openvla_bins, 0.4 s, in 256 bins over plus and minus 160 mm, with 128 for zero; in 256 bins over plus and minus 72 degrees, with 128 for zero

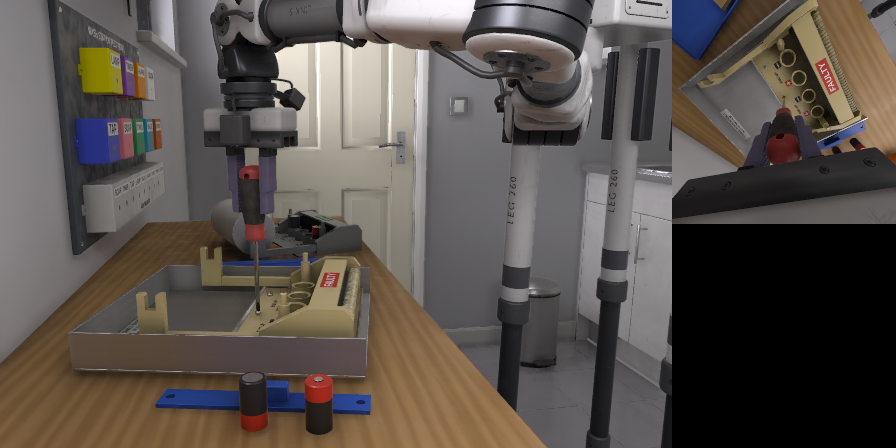R -107 -27 717, 1 98 19, 92 7 -39, 31. Base. Camera 278, -1 -98 -19

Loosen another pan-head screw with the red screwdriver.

129 128 128 127 43 111 48 128 128 128
